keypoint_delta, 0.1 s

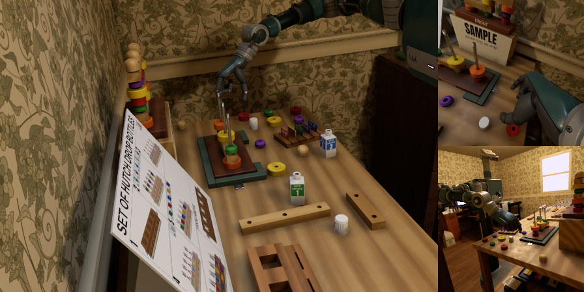R -5 476 1250, 5 93 -37, -99 -1 -17, 41, tips 15 8 124, 15 85 125, 6 44 73, -10 40 64, -22 39 57. Base. Camera 572, -5 45 89, 100 10 0

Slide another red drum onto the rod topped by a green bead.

R539523548478497474468497511t500500500i500500500m500500500r500500502l500500501 B500500500
